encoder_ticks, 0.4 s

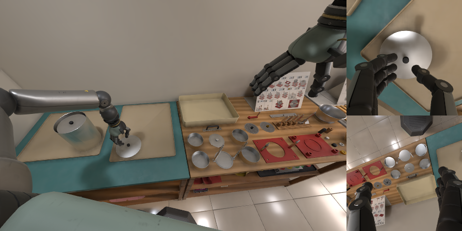R joints 158 29 -134 101 -82 54 52, 472 -237 549, 0 0 -100, 0 100 0, 126, tips 0 -75 145, 23 74 147, 0 74 147, -23 74 147. L joints 96 60 -125 99 -60 -1 -80, 478 395 93, -1 0 -100, 89 -46 -1, 29, tips 0 24 145, 23 -22 146, 0 -22 147, -23 -22 146. Torso joints 888. Base. Camera 133 16 754, 66 12 -74, 18 -98 0
3848,2382,525,3196,1115,2660,2639,126,0,-75,145,23,74,147,0,74,147,-23,74,147,3140,2728,627,3172,1362,2037,1140,29,0,24,145,23,-22,146,0,-22,147,-23,-22,146,888,0,0,2048

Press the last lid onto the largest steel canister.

3849,2383,525,3196,1115,2661,2639,126,0,-75,145,23,74,147,0,74,147,-23,74,147,3110,2706,631,3170,1387,2020,1161,29,0,24,145,23,-22,146,0,-22,147,-23,-22,146,888,0,0,2048
